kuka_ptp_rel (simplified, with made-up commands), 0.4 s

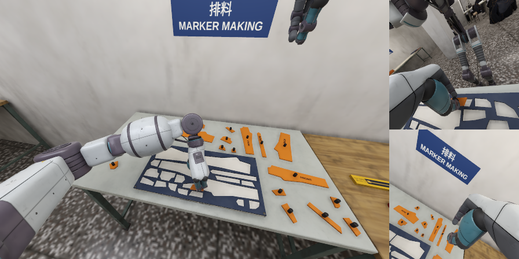R joints 123 38 -48 106 70 -115 54, 679 -158 580, 0 0 -100, 100 0 0, 13, tips 21 34 153, 23 82 155, 8 54 93. L joints 84 40 -67 111 107 -93 -81, 502 62 78, -5 -4 -100, 86 50 -7, 0, tips 22 -43 153, 24 -73 155, 9 -55 81. Torso joints 438. Base. Camera 219 17 604, 76 16 -63, 20 -98 0

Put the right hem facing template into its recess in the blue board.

R: PTP_REL {A1 0.00, A2 0.07, A3 0.05, A4 0.07, A5 0.05, A6 -0.01, A7 0.01}
L: PTP_REL {A1 -1.47, A2 -0.46, A3 -1.16, A4 -0.06, A5 -1.95, A6 -0.39, A7 -2.29}
L: GRIP(0.0)
